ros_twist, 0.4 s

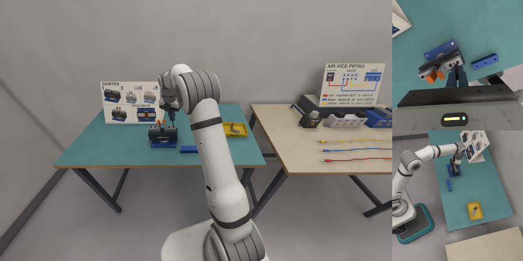R 673 69 180, 0 0 -100, -58 -81 0, 4. Base. Head -17 41. Camera 4 126 669, 72 -21 -66, -29 -96 0

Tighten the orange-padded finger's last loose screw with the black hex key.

twist: {linear: {x: 0.000, y: 0.000, z: 0.000}, angular: {x: 0.00, y: 0.00, z: -1.71}}
gripper: {position: 0.000}
cmd_vel: {linear: {x: 0.000, y: 0.000}, angular: {z: 0.000}}
head: {pan: 0.00, tilt: 0.00}
